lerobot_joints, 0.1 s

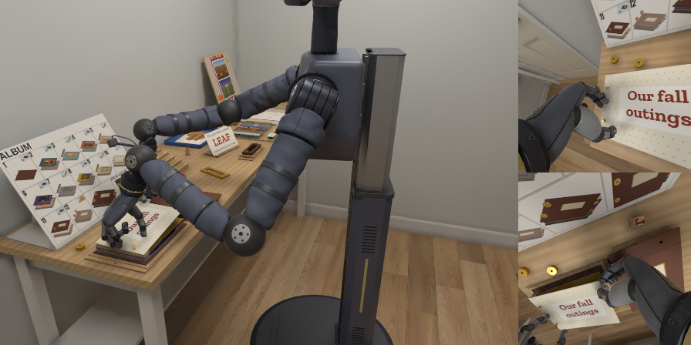R joints 63 2 -67 56 75 -80 118, 564 118 864, -27 82 -51, 16 -48 -86, 2, tips 15 37 124, 23 55 125, 5 53 125, -10 43 56, -22 42 51. L joints 24 33 -14 105 24 -101 41, 520 310 862, -23 -10 -97, -88 -40 26, 48, tips 15 -15 125, 23 -78 126, 6 -79 125, -10 -40 66, -21 -39 60. Torso joints 701. Base. Camera 49 1151 1436, 14 -91 -40, -99 -15 -1
{"right_j1.pos": 62.7, "right_j2.pos": 1.6, "right_j3.pos": -66.7, "right_j4.pos": 55.8, "right_j5.pos": 75.1, "right_j6.pos": -80.3, "right_j7.pos": 118.2, "right_grip.pos": 3, "right_thumb_x.pos": 14.5, "right_thumb_y.pos": 36.7, "right_thumb_z.pos": 123.6, "right_index_x.pos": 23.1, "right_index_y.pos": 55.1, "right_index_z.pos": 124.6, "right_middle_x.pos": 5.2, "right_middle_y.pos": 53.3, "right_middle_z.pos": 125.1, "right_ring_x.pos": -9.9, "right_ring_y.pos": 42.8, "right_ring_z.pos": 55.7, "right_little_x.pos": -21.8, "right_little_y.pos": 41.8, "right_little_z.pos": 50.9, "left_j1.pos": 23.5, "left_j2.pos": 32.6, "left_j3.pos": -14.4, "left_j4.pos": 104.6, "left_j5.pos": 24.1, "left_j6.pos": -100.7, "left_j7.pos": 41.2, "left_grip.pos": 51, "left_thumb_x.pos": 14.8, "left_thumb_y.pos": -15.0, "left_thumb_z.pos": 124.7, "left_index_x.pos": 23.4, "left_index_y.pos": -78.4, "left_index_z.pos": 125.5, "left_middle_x.pos": 5.9, "left_middle_y.pos": -78.6, "left_middle_z.pos": 125.4, "left_ring_x.pos": -9.6, "left_ring_y.pos": -39.7, "left_ring_z.pos": 66.0, "left_little_x.pos": -21.4, "left_little_y.pos": -39.0, "left_little_z.pos": 59.8, "t1.pos": 701.3, "forward.pos": 0.0, "left.pos": 0.0, "turn_left.pos": 0.0}

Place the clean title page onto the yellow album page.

{"right_j1.pos": 65.3, "right_j2.pos": -0.3, "right_j3.pos": -71.9, "right_j4.pos": 55.8, "right_j5.pos": 71.0, "right_j6.pos": -82.5, "right_j7.pos": 123.0, "right_grip.pos": 17, "right_thumb_x.pos": 14.5, "right_thumb_y.pos": 31.1, "right_thumb_z.pos": 123.8, "right_index_x.pos": 23.1, "right_index_y.pos": 61.9, "right_index_z.pos": 125.0, "right_middle_x.pos": 6.2, "right_middle_y.pos": 64.3, "right_middle_z.pos": 125.1, "right_ring_x.pos": -9.9, "right_ring_y.pos": 39.8, "right_ring_z.pos": 58.7, "right_little_x.pos": -20.8, "right_little_y.pos": 38.8, "right_little_z.pos": 53.9, "left_j1.pos": 23.5, "left_j2.pos": 32.6, "left_j3.pos": -14.4, "left_j4.pos": 104.6, "left_j5.pos": 24.1, "left_j6.pos": -100.7, "left_j7.pos": 41.2, "left_grip.pos": 51, "left_thumb_x.pos": 14.7, "left_thumb_y.pos": -15.0, "left_thumb_z.pos": 124.7, "left_index_x.pos": 23.9, "left_index_y.pos": -78.6, "left_index_z.pos": 125.4, "left_middle_x.pos": 5.9, "left_middle_y.pos": -78.6, "left_middle_z.pos": 125.4, "left_ring_x.pos": -9.6, "left_ring_y.pos": -39.7, "left_ring_z.pos": 66.1, "left_little_x.pos": -21.3, "left_little_y.pos": -39.1, "left_little_z.pos": 59.9, "t1.pos": 701.0, "forward.pos": -0.2, "left.pos": 0.0, "turn_left.pos": 0.0}
